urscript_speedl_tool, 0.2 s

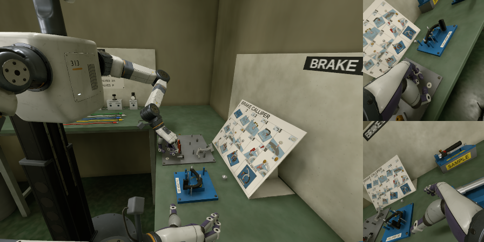R 41 390 308, 25 36 90, 96 0 -27, 96, tips 15 -12 123, 21 106 124, 4 106 125, -13 107 122, -28 104 102. L -57 450 674, -1 100 0, -92 -1 39, 11, tips 18 -28 106, 18 -65 108, 6 -43 74, -10 -40 66, -22 -39 60. Base. Camera 474, 1 37 93, 100 -2 0

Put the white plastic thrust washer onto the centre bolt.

speedl(in_tool([0.000, 0.000, 0.000, 0.00, 0.00, 0.00]), a=5) # right
rq_move(0) # right
set_thumb([0.000, 0.000, 0.000]) # right
set_index([0.000, 0.000, 0.000]) # right
set_middle([0.000, 0.000, 0.000]) # right
set_ring([0.000, 0.000, 0.000]) # right
set_little([0.000, 0.000, 0.000]) # right
speedl(in_tool([0.004, -0.002, 0.016, 0.00, 0.00, 0.00]), a=5) # left
rq_move(226) # left
set_thumb([0.000, 0.000, 0.000]) # left
set_index([0.000, 0.000, 0.000]) # left
set_middle([0.000, 0.000, 0.000]) # left
set_ring([0.000, 0.000, 0.000]) # left
set_little([0.000, 0.000, 0.000]) # left
set_base([0.000, 0.000, 0.00])
